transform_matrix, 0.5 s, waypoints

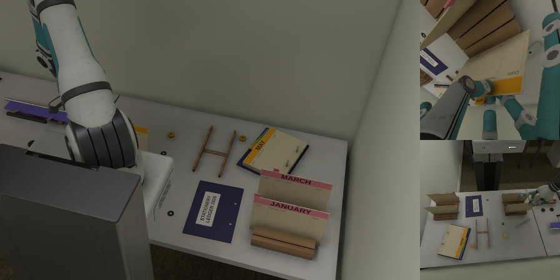R 467 254 184, 6 -41 -91, 100 4 5, 0, tips 0 -5 144, 99 -32 140, 6 6 147, -5 6 147, -99 -32 140. Base. Camera -487 -351 1135, 70 18 -69, 27 -96 2
matrix: -0.015 0.998 0.060 0.467 0.909 0.038 -0.415 0.254 -0.416 0.049 -0.908 0.184; gripper: 0.000; thumb: 0.000 -0.005 0.144; index: 0.099 -0.032 0.140; middle: 0.006 0.006 0.147; ring: -0.005 0.006 0.147; little: -0.099 -0.032 0.140
base: 0.000 0.000 0.000

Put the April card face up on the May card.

matrix: -0.066 0.997 0.042 0.471 0.895 0.078 -0.439 0.215 -0.441 0.009 -0.897 0.313; gripper: 0.030; thumb: 0.000 0.021 0.123; index: 0.093 -0.030 0.144; middle: -0.013 -0.019 0.122; ring: 0.013 -0.020 0.122; little: -0.097 -0.032 0.142
